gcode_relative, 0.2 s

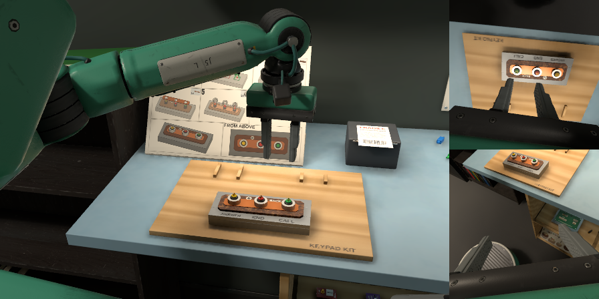R 374 -321 184, 49 55 -68, 72 -69 -4, 110. L 649 -93 172, 0 0 -100, 0 100 0, 35. Camera 0 -205 523, 84 28 -46, 30 -95 -3

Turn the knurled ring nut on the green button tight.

T1 G91 G1 X-0.3 Y0.6 Z0.3
T2 G91 G1 X-17.9 Y20.0 Z3.8
